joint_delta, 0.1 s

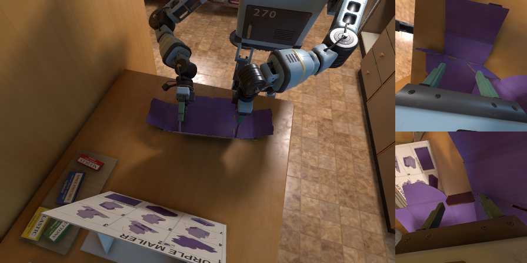R joints 48 53 -45 109 10 -42 -37, 581 -291 819, 84 14 -53, -52 -8 -85, 81. L joints 104 -6 -89 53 92 -89 -23, 518 -68 864, -20 -3 -98, 97 13 -20, 72. Torso joints 424. Base. Camera 1112 -96 1544, -55 -13 -82, -25 97 1

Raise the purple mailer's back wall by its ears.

R508513504559515442502500 L490492499473505499479502
